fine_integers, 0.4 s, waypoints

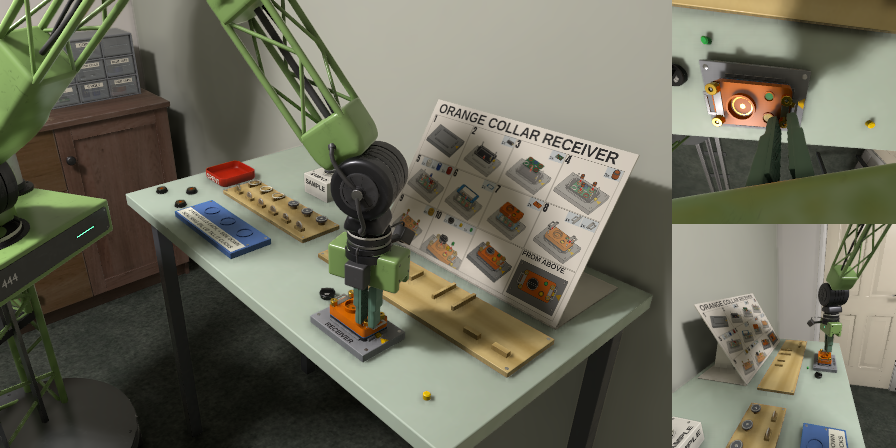R 867 -27 859, 0 0 -100, 98 -20 0, 10. Camera 1069 -729 1410, -30 84 -46, 94 33 -1
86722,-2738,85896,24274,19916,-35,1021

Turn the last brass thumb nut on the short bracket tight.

86708,-2744,85923,29307,11290,-42,0
